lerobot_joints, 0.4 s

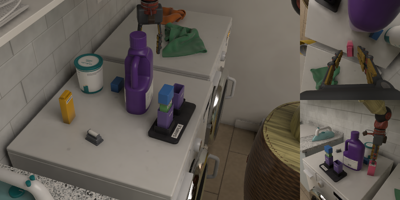R joints 10 32 19 75 0 54 38, 704 -122 140, 0 0 -100, 75 66 0, 54. Torso joints 249. Camera 30 858 835, 44 -64 -62, -82 -57 0
{"j1.pos": 10.3, "j2.pos": 32.0, "j3.pos": 18.9, "j4.pos": 74.7, "j5.pos": -0.1, "j6.pos": 54.0, "j7.pos": 38.4, "grip.pos": 41, "t1.pos": 248.7}

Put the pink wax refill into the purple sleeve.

{"j1.pos": 10.2, "j2.pos": 34.0, "j3.pos": 20.0, "j4.pos": 74.3, "j5.pos": -0.2, "j6.pos": 51.4, "j7.pos": 39.1, "grip.pos": 26, "t1.pos": 248.7}
